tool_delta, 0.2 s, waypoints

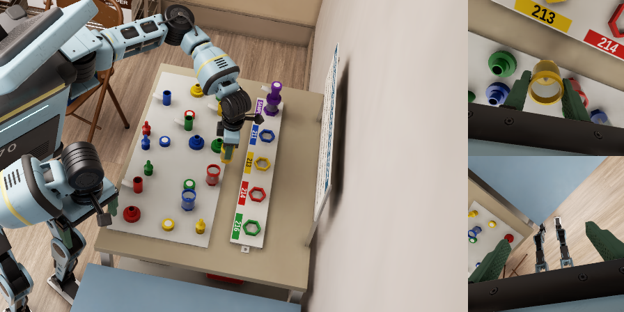R -189 1109 710, 0 100 0, -68 0 -73, 110. L 141 1437 1240, -1 100 0, 0 0 -100, 43. Base. Camera 1534, 9 76 64, 99 -11 0

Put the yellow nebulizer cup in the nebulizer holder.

R500500500 L560492504500500488495 B500500500
